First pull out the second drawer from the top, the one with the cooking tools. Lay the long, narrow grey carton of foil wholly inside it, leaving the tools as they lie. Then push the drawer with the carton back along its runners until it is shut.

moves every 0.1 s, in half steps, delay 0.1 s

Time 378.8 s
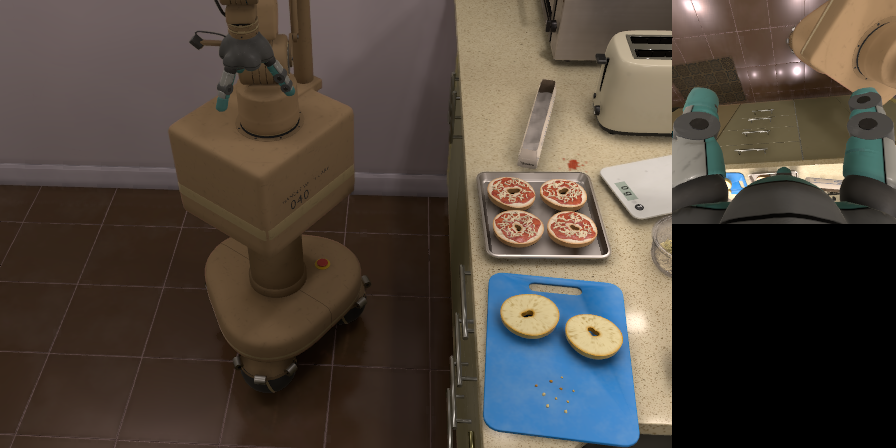C542 R448732611500600500563500577133t500420620i570540620m430540620e447679720

hold
R512506502501502498500t500504500i497498500m503498500
R532518505502506494500t500507500i494496500m506496500
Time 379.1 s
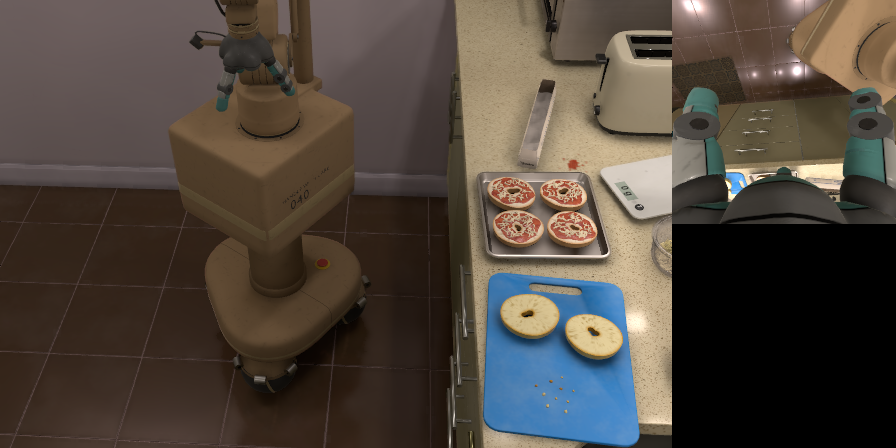C542 R449732611500600500564500577133t500420620i569540620m431540620e447679720

R556532506503512490500t500510500i491495500m509495500
R576544507506518487500t500511499i491495499m509495499
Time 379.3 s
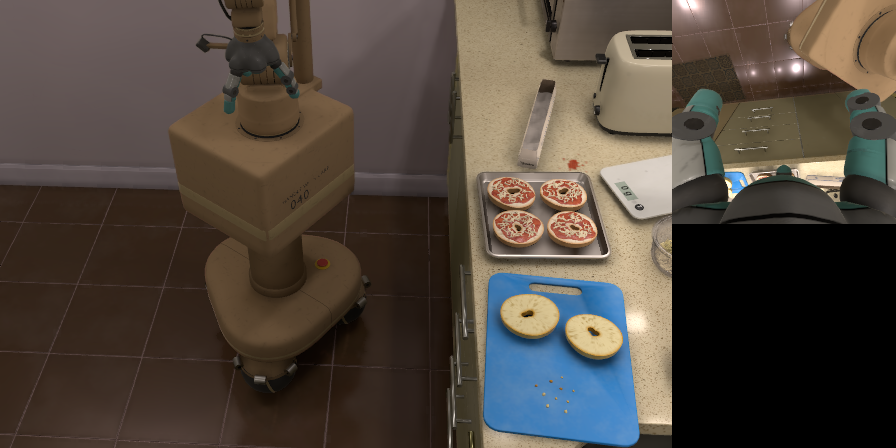C542 R455736612504600501567496574126t500426620i564537620m436537620e445679720

R583554495507520485500t500511499i491495499m509495499
R578566475508520483500t500511499i491495499m509495499
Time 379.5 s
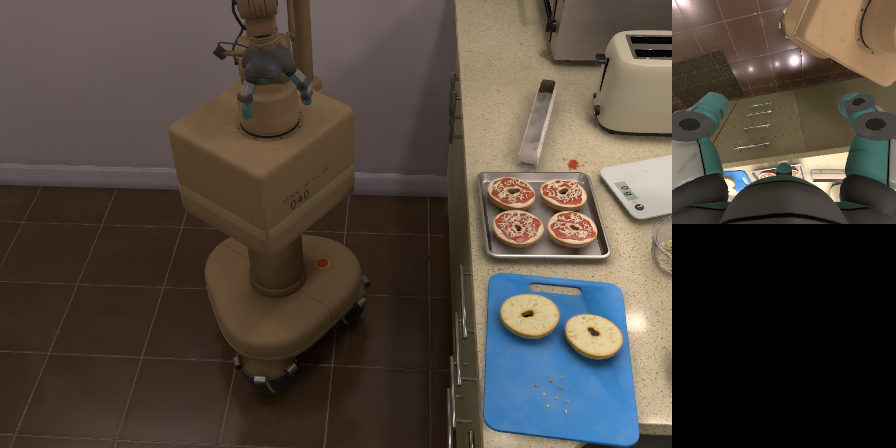C542 R461740612508600503571493570117t500431620i560534620m440534620e444678719

R569574455506520482500t500511500i491495500m509495500
R560576440506522482500t500511500i490494500m510494500
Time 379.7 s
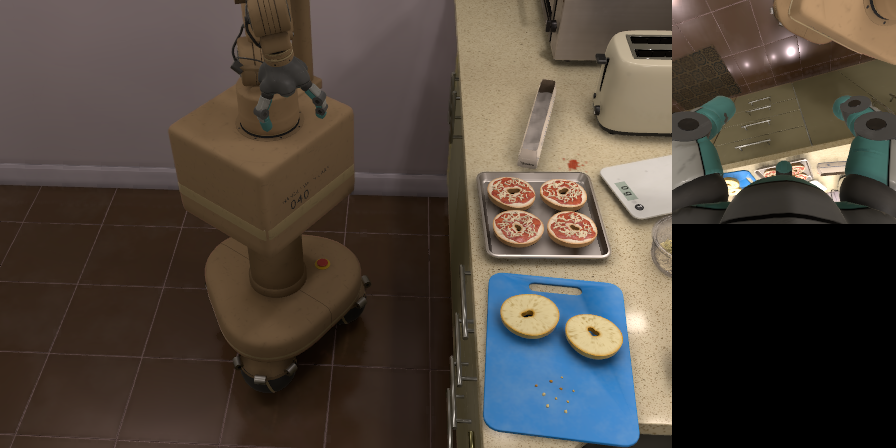C542 R471749607515599505576485563102t500439619i554531619m447531619e444675709

R554574435506522482500t500512500i489494500m511494500
R552576434506522482500t500512500i490494500m510494500
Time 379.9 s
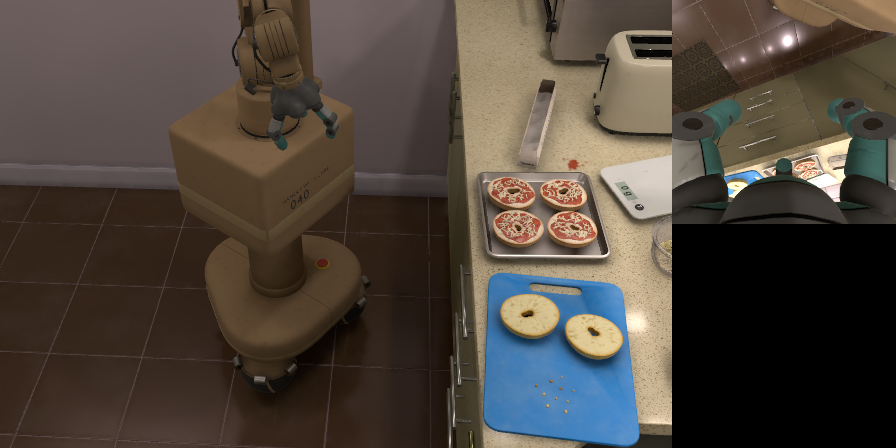C542 R477757601522597506580478556089t500446619i548528620m452528620e445673698

R553578433506522482500t500512500i490494500m510494500
R553576433506522482500t500512500i490494500m510494500
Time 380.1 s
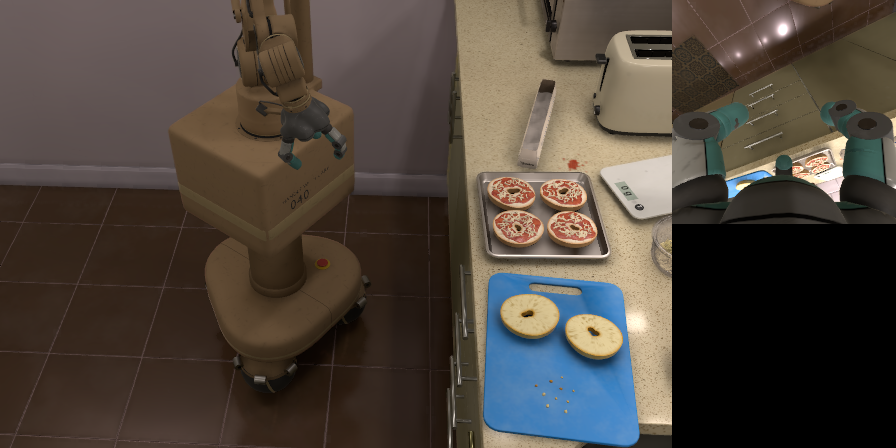C542 R483766594529596507583472549077t500453619i543525620m457525620e448673686

R552576434505522484500t500512500i490494500m510494500
R552576434505520484500t500512500i489494500m511494500
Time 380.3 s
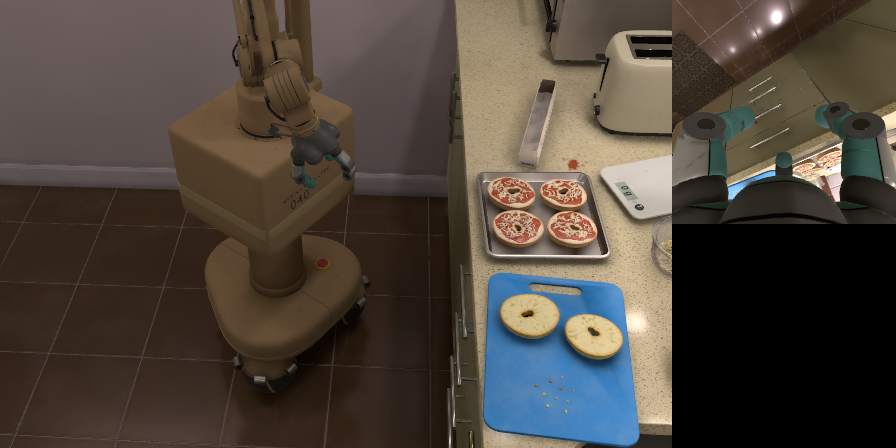C542 R489774586535593507584466541064t500459619i537522620m463522620e451674673

R552576434506520482500t500506500i490494500m510494500
R552576434506522482500t500505500i495497500m505497500
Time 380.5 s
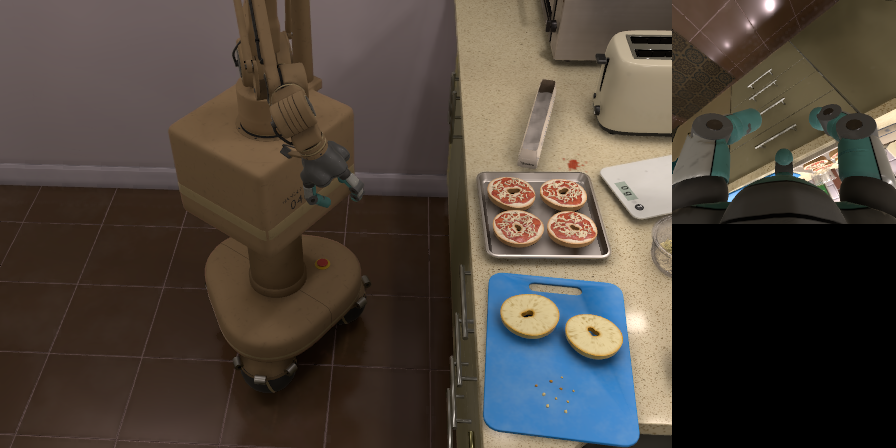C542 R495783579541591506585459534052t500465620i532519620m468519620e453677661

R552576434507522485500t500503500i495497500m505497500
R554576435507522485500t500504499i496498498m504498498
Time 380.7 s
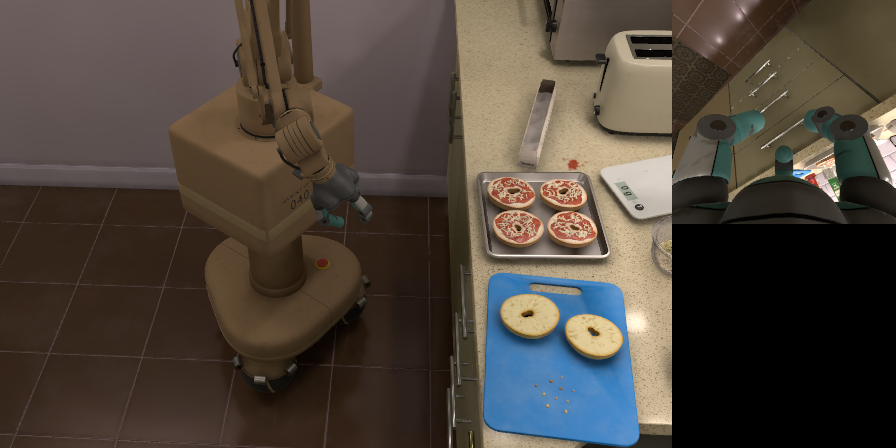C542 R501791573547588505585453526047t500467619i530517620m471517620e457681649

R552576434505522484500t500509496i488493494m512493494
R551576436505522484500t500501500i498499499m503499499
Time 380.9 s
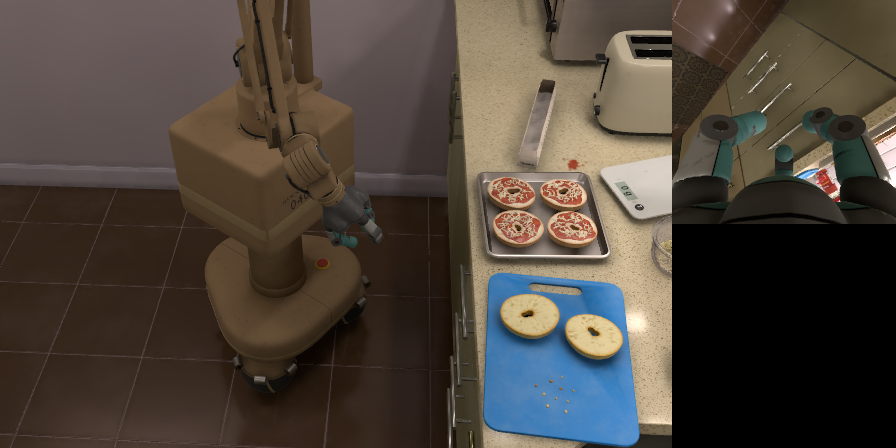C542 R506797567551586504584449519043t500469619i528516619m472516619e458684644

R554576438506520482500t500504498i493496497m507496497
R557576441506520482500t500496502i504502503m496502503
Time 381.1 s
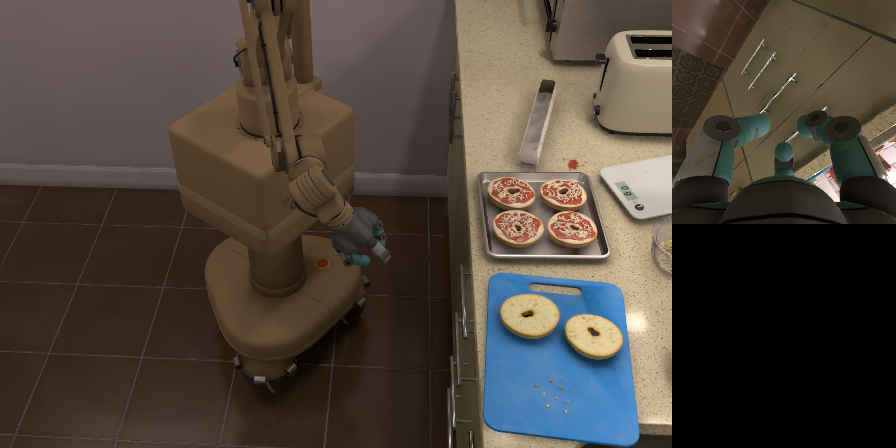C542 R513808559558581501581442510034t500472618i523513617m477513617e463695629

R559580445507522485500
R561582452507522485500
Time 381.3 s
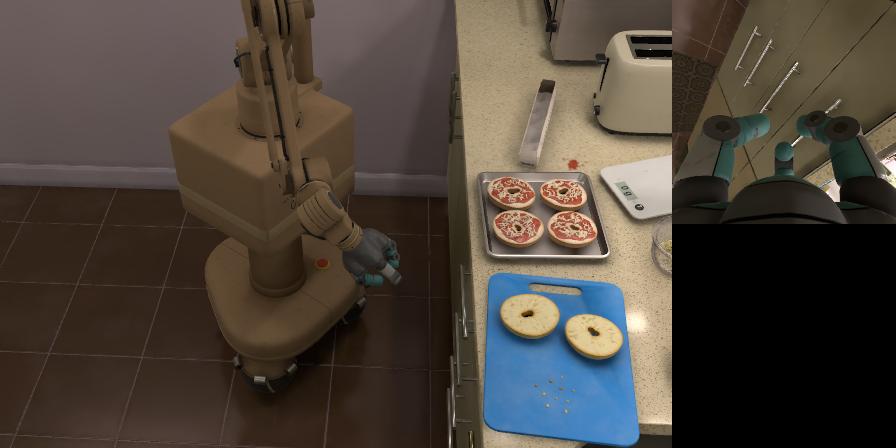C542 R518814554562578499578438504034t500471618i523513618m477513618e464699625

R565582460504516488500m497502501
R567582467
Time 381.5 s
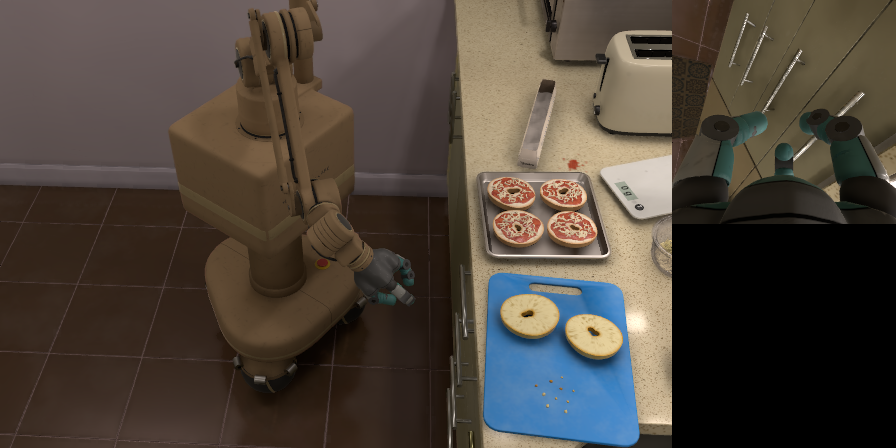C542 R527826548566575496574433495040t500469619i526515620m474515620e470713615

R568580475
R568578482
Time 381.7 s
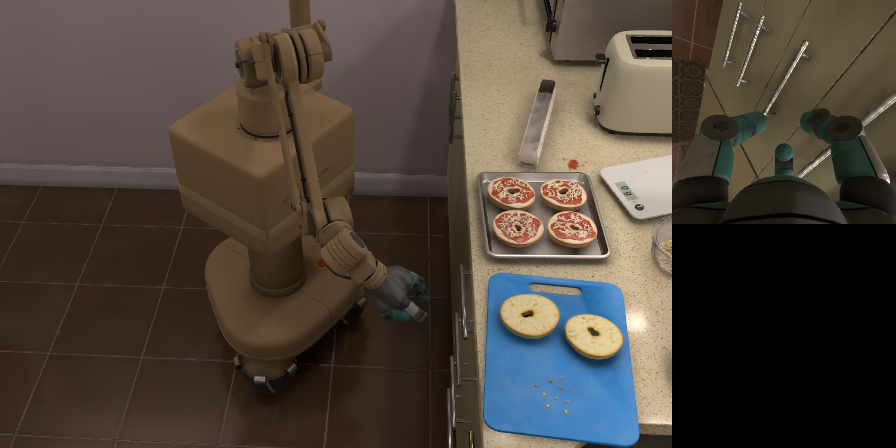C542 R534835545567574496574433495041t500469619i526515620m473516620e475722611

R557564489
R543548494
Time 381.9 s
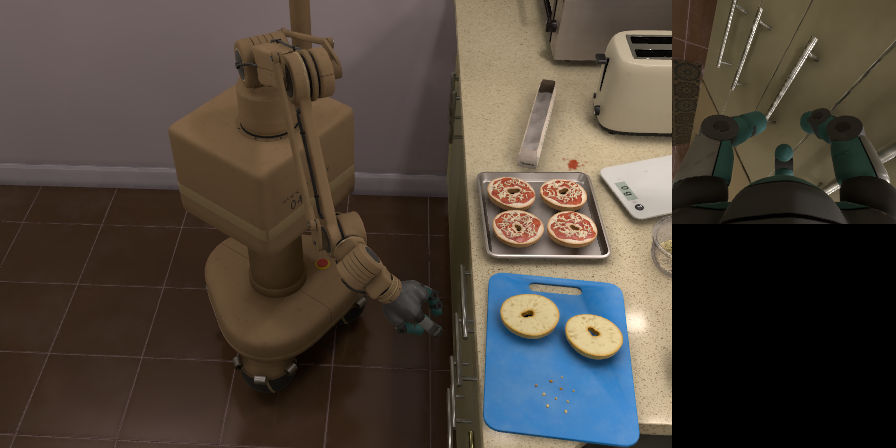C542 R541842544567574496574433495041t500469619i527515620m473516620e479729609

R525528497
R508510499
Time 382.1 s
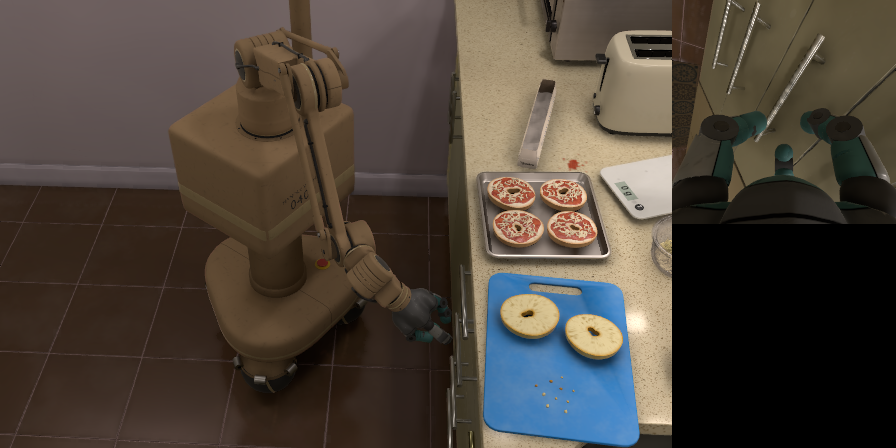C542 R544846544567574496574433495041t500469619i527515620m473516620e481733608

hold
R499498502
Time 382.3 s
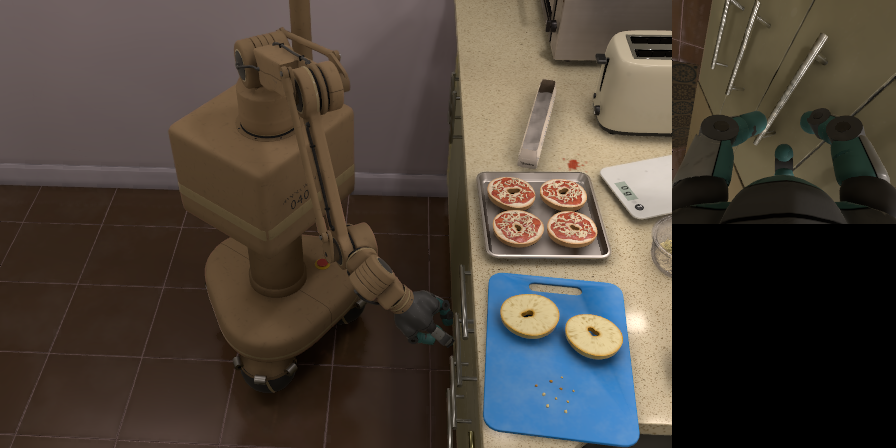C542 R544846544567574496574433495041t500469619i527515620m473516620e481733608

hold
R507506501
R518518499
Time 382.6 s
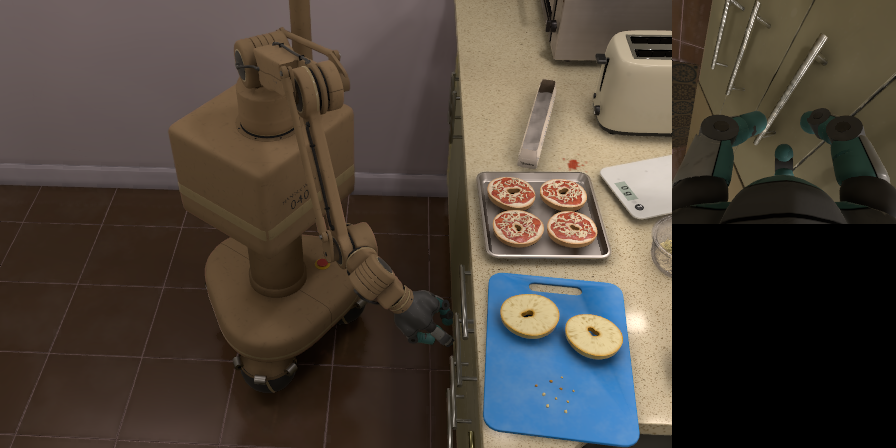C542 R544846544567574496574433495041t500469619i527515620m473516620e481733608

R528530497
R535538497
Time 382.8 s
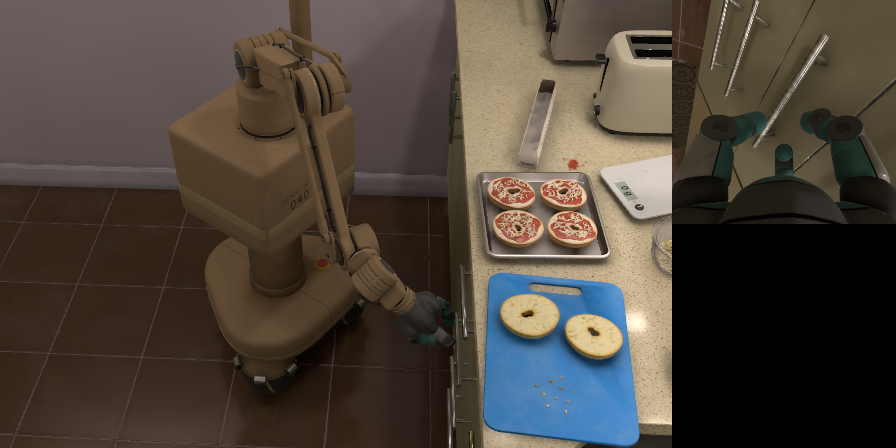C542 R547849544567574496574433495041t500469619i527515620m473516620e483737608

R534540499
R531534499i499500500
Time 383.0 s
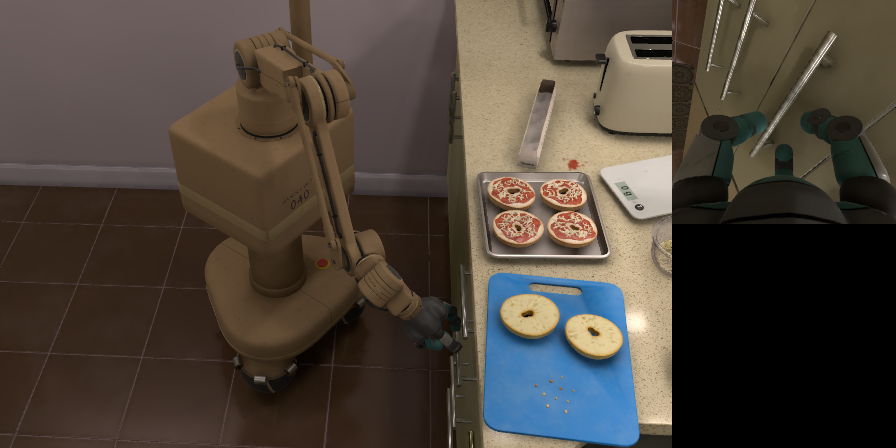C542 R551853543567574496574433495041t500469619i527515620m473516620e486742607

R524528499t500503500i496498500m503498500
R518524499t500507500i493496500m506496500
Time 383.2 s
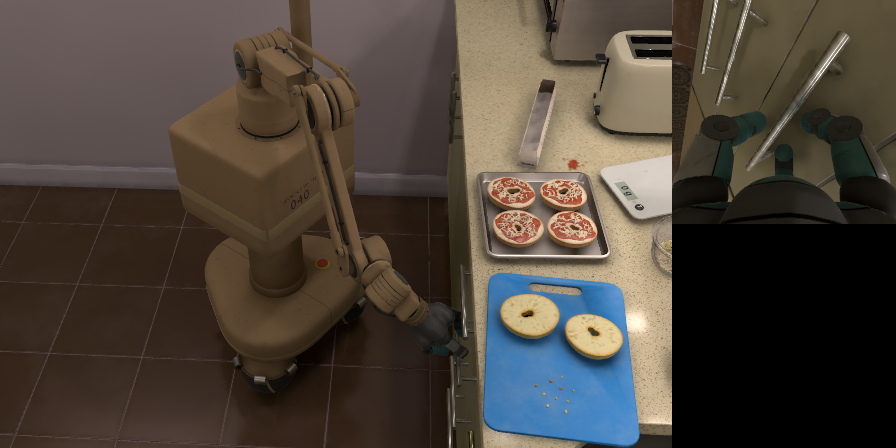C542 R554857543567574496574433495041t500469619i526515620m473516620e487746607

R510516500t500510500i491495501m509495500
Rt500512500i489493502m511494503
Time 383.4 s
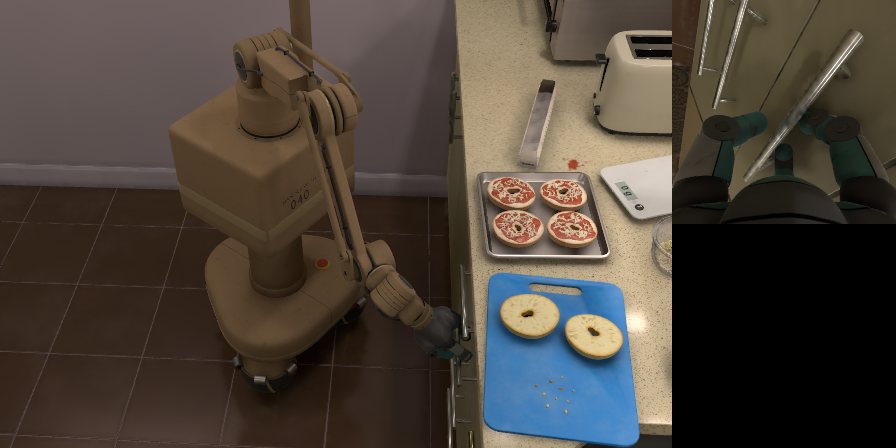C542 R556859543567574496574433495034t500472620i523513620m476514620e488748607

Rt500511500i493496502m511494501
Rt500505500i492496500m507496501
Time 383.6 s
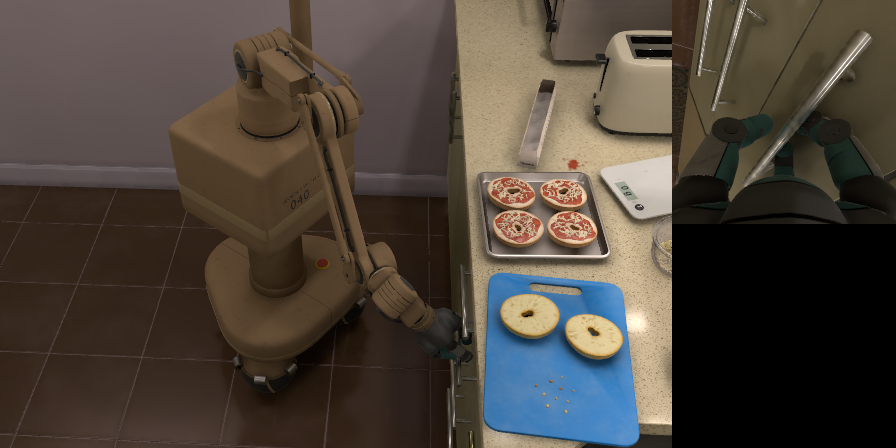C542 R556860543567574495574433495024t500479620i519511623m480512623e488748607

Rt500504500m507496498
R500500500t500506496i486492492m513493493
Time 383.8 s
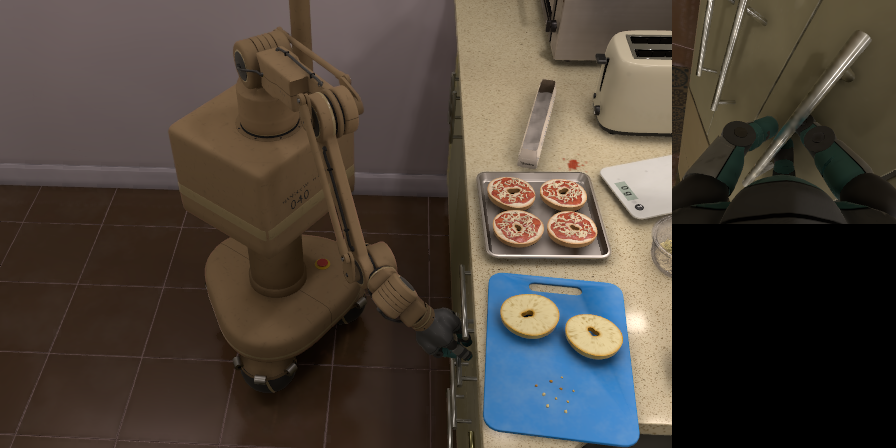C542 R556860543567574496574433495017t500483620i517510624m483510623e488748607

R492500501t500513490i477487483m523487483
R479500501t500517485i472484474m528484474
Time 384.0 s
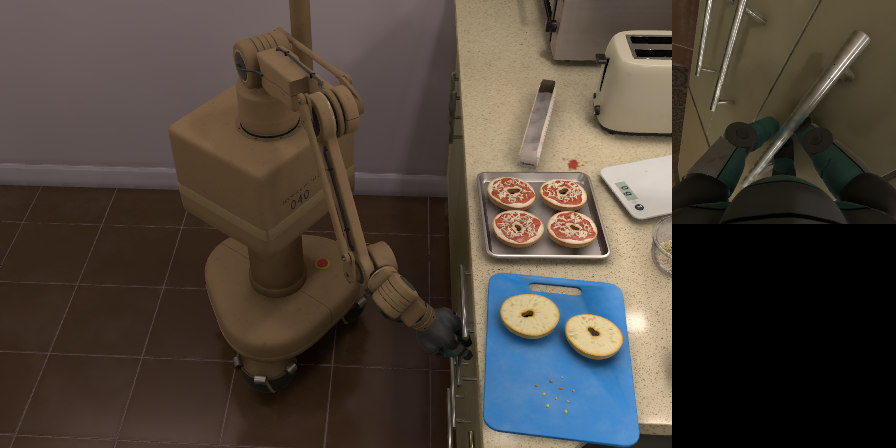C542 R556860543567574496574433495011t500484619i514508622m486508622e488748607

R466498501t500515487i476486477m524486477
R460498502t500516487i478487478m522487478
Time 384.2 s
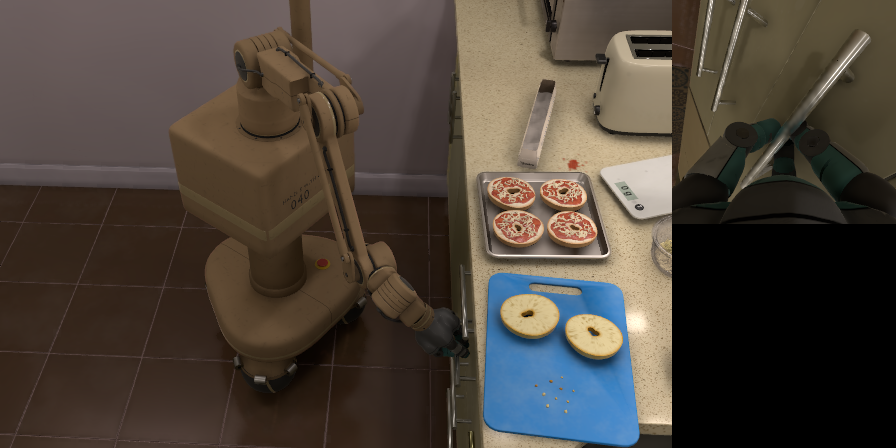C542 R554860543567575496574433495001t500485618i508505619m492505619e487747607

R449496503t500513491i483490485m517490485
R435496505t500514489i481489482m519489482
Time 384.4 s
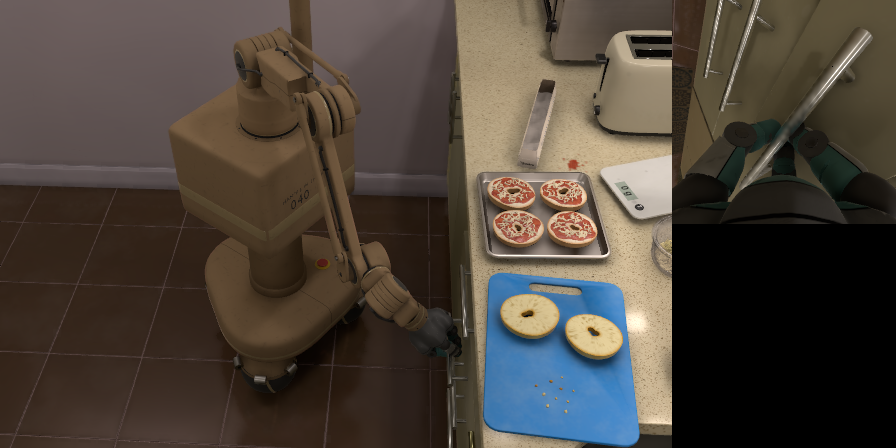C542 R550860544567575495574433495001t500486617i508505619m492505619e485746606

R415496504t500512492i484491486m516491486
R398496506t500508495i490494492m510494492
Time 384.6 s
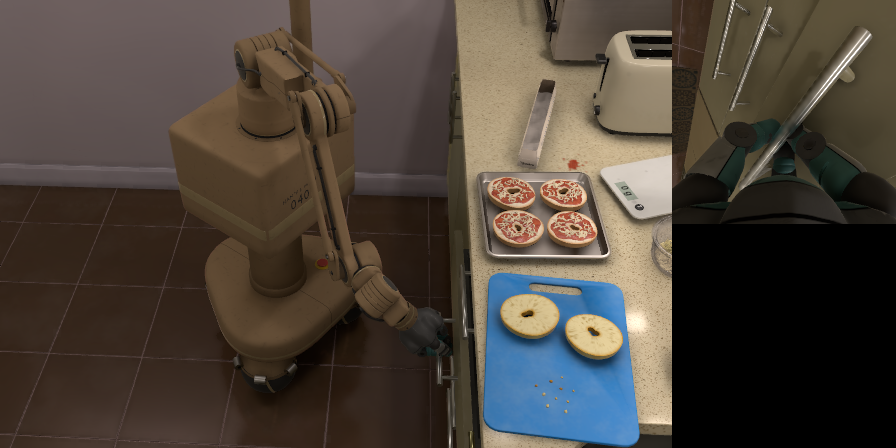C542 R543860544567574495574433495001t500485618i508504619m492504619e481744605

R387496507t500506497i494496496m506497496
R384498508t500504498i497498498m503498498
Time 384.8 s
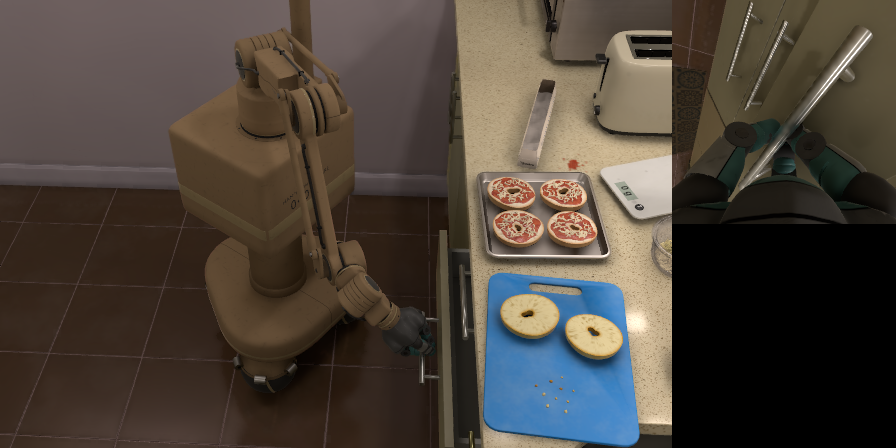C542 R532860545567574495574433495002t500485618i508505619m492505619e475742603

R385498506t500503498i499499499m501499499
R385498506t500502499i501500500m499500500
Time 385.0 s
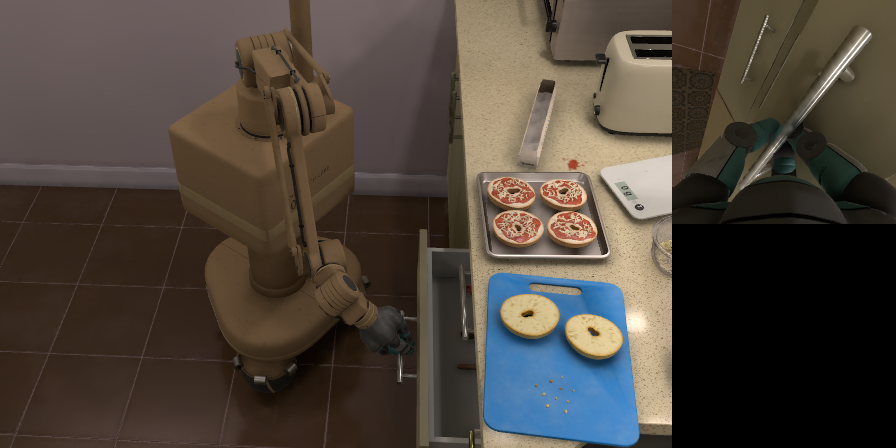C542 R520860546567574495574433495003t500484619i509505619m491505619e468741602

R385498506t500501500m499501501
R385498506t500501500i501501501m498501501
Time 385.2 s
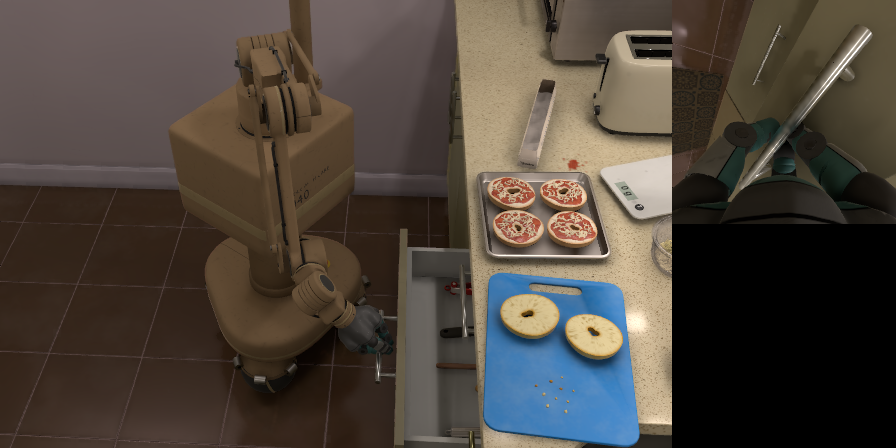C542 R508860547567574495574433495004t500484619i510506620m491505620e461740600

R385498506t500501499i502501501
R385500506t500501499m497502501
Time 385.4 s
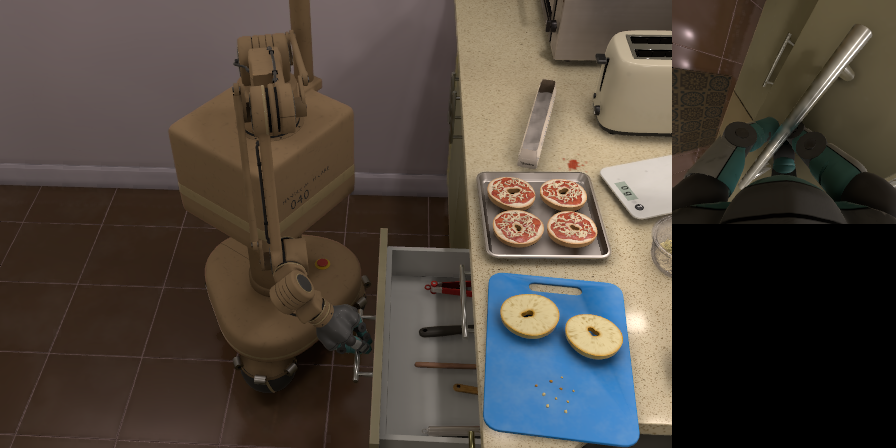C542 R497860547567574495574433495006t500483620i510506620m490506620e454739600

R384500508i502501501
R384498508
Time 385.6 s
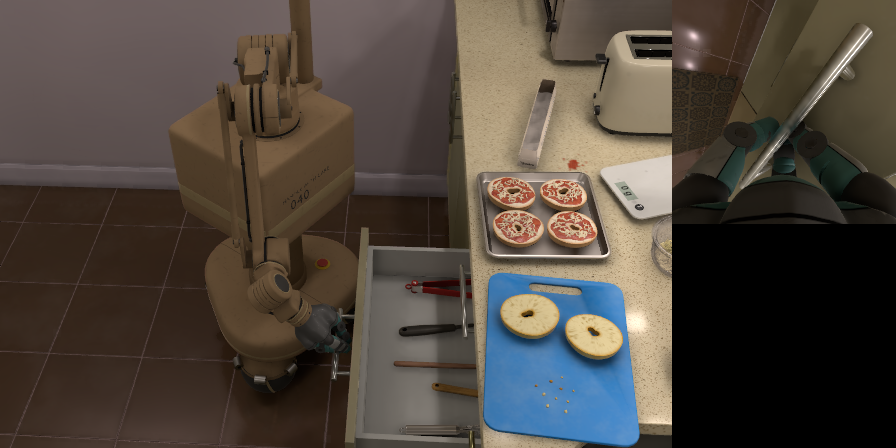C542 R485860548567574495574433495006t500483619i511506621m490506620e446739600

R385500506t500503499i498499499m501500500
R385500506t500504498i496498498m502499499
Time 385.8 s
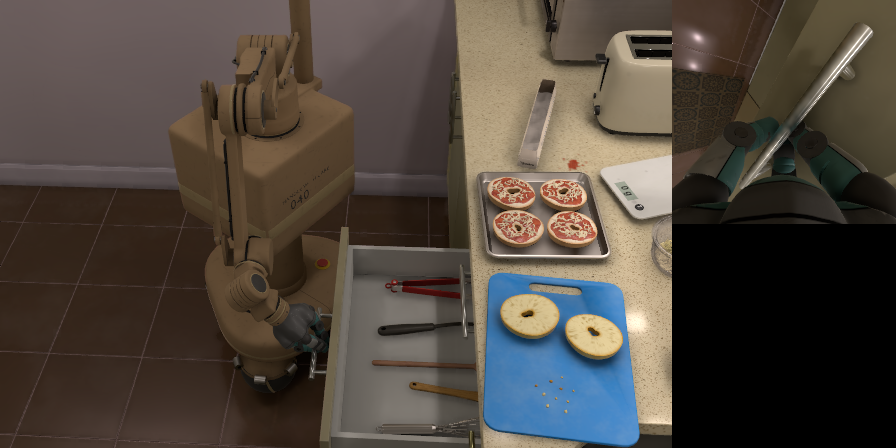C542 R473860549567574495574433495007t500483619i511506621m490506620e439739600

R391500505t500505497i495497497m503498498
R402500504t500503498i498499499m501499500
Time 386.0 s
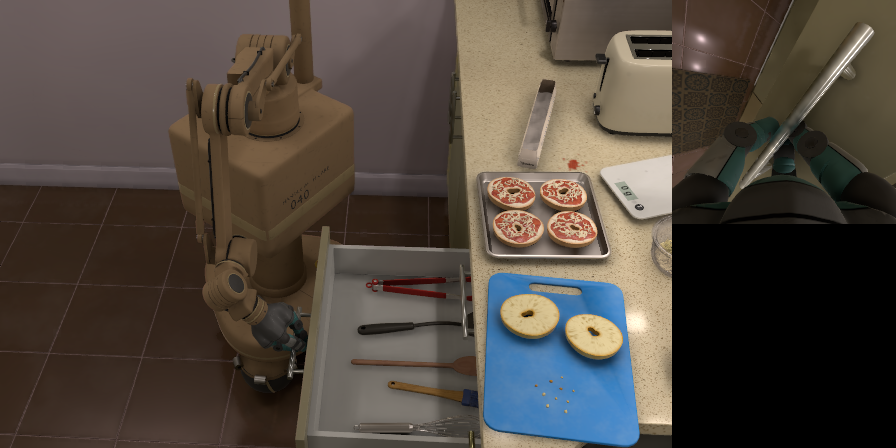C542 R461860550567574495574433495005t500484619i510506620m491505620e431739601

R418498504t500501499i501500500m499501501
R429498502t500494501i507504502m491505503
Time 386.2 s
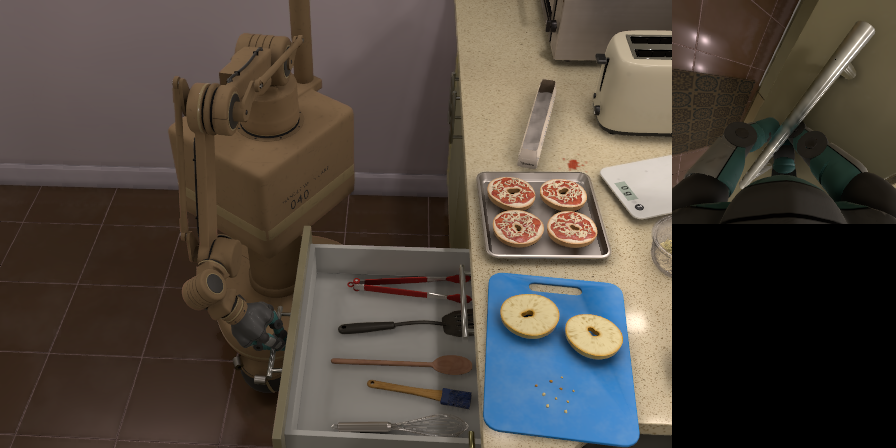C542 R452860550567574495574433495004t500484619i510506620m491505620e426739602

R439500503t500487501i515509501m484509502
R448500502t500486500i514508499m484509499
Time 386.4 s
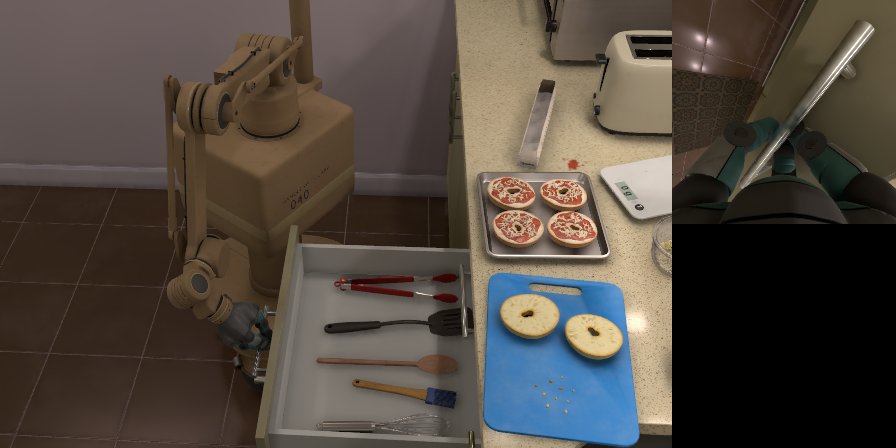C542 R445860551567574495574433495009t500481619i511507621m489506621e422740603

R465500503i515509496m483510498
R483500502i518510495m481511496
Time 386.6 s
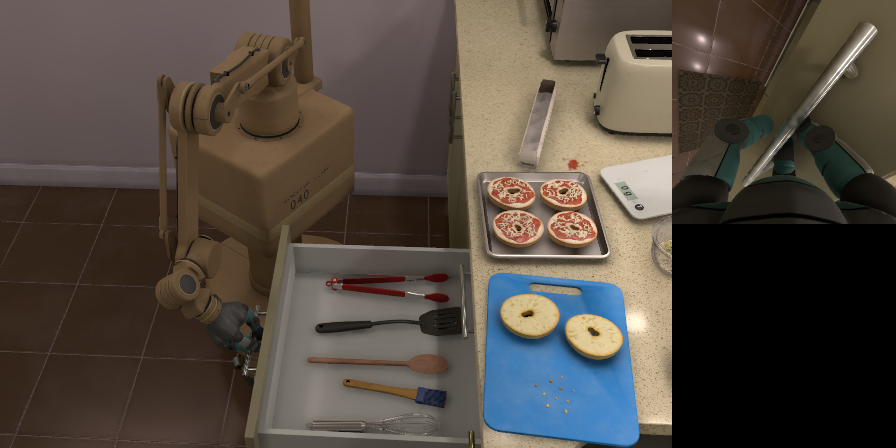C542 R440860551567574495574433495026t500472620i519511621m481511621e420740604

Ri515509495m485508495
Ri512507497m496503499
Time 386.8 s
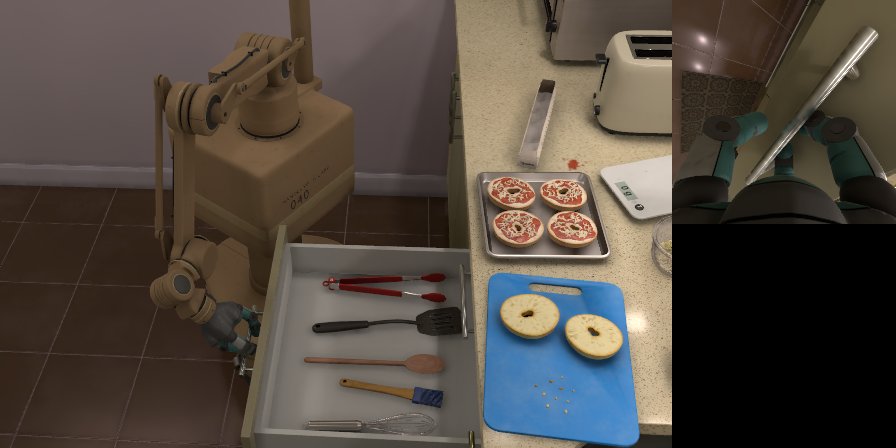C542 R439860551567574495574433495038t500469619i524514618m475515619e420740604

Ri502501501m502499501
Ri496498503
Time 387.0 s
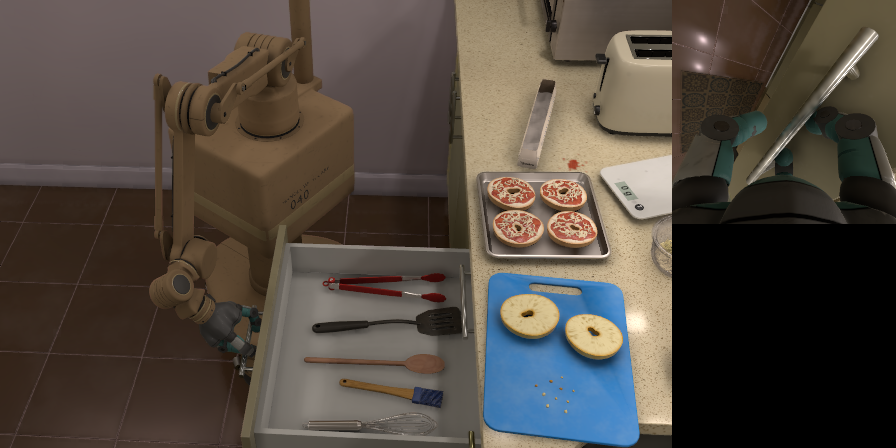C542 R439860551567574496574433495050t500468619i533519616m468518617e419740604

Ri494496504m504498502
hold
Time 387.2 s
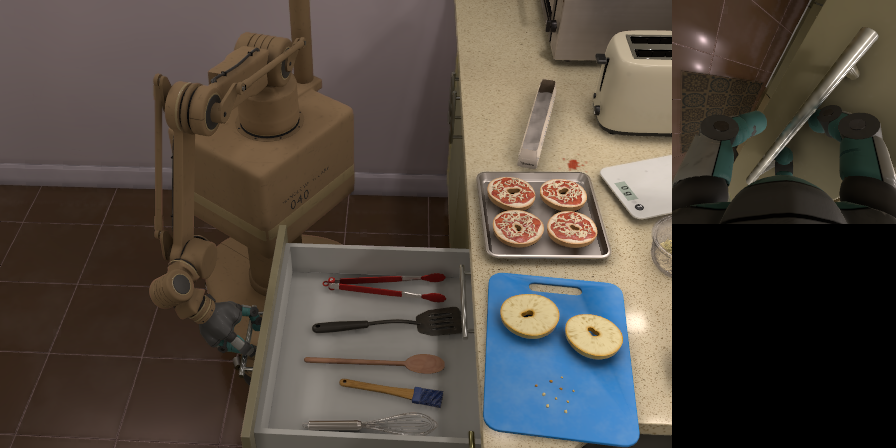C542 R439860551567574496574433495047t500468619i532518618m471517619e420740604

Ri496498501
hold
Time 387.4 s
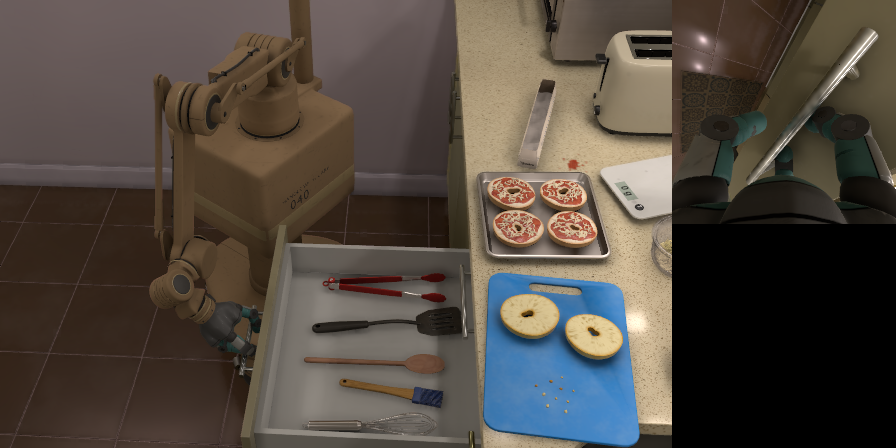C542 R439860551567574496574433495044t500468619i529517620m472516620e420740604

R492498501
R483496502
